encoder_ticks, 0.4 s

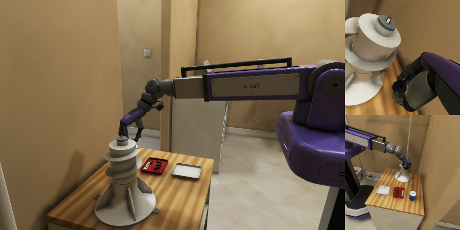R joints 9 82 96 32 -60 -62, 688 -1 217, 0 -1 -100, 74 67 0, 22, tips 15 29 122, 22 65 123, 4 66 123, -12 59 120, -28 61 108. Torso joints 700. Camera 303 723 584, 27 -91 -30, -96 -29 2
2146,2980,96,2412,1360,1348,22,15,29,122,22,65,123,4,66,123,-12,59,120,-28,61,108,700

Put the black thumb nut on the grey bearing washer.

2079,3075,76,2374,1299,1442,7,17,47,115,21,53,120,4,59,121,-12,59,120,-28,61,108,700
